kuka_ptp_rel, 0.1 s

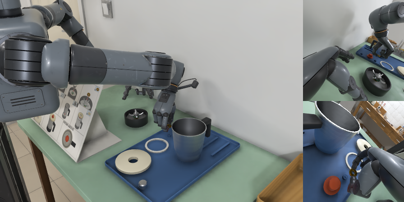R joints 77 17 -87 73 100 -105 -149, 487 -14 42, 1 0 -100, -76 -65 0, 7, tips 17 29 107, 25 61 109, 6 44 65, -13 41 59. L joints 56 84 -112 98 28 46 92, 455 246 67, -27 -79 -55, -92 38 -9, 96, tips 17 13 122, 29 -106 123, 6 -107 125, -13 -40 67. Torso joints 675. Base. Camera 140 -845 618, 29 84 -45, 94 -35 -4

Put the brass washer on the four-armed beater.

R: PTP_REL {A1 0.02, A2 -0.62, A3 1.26, A4 -0.60, A5 1.78, A6 0.23, A7 3.82}
R: GRIP(0.0)
L: PTP_REL {A1 -0.01, A2 -0.06, A3 0.00, A4 -0.02, A5 0.03, A6 -0.05, A7 -0.02}
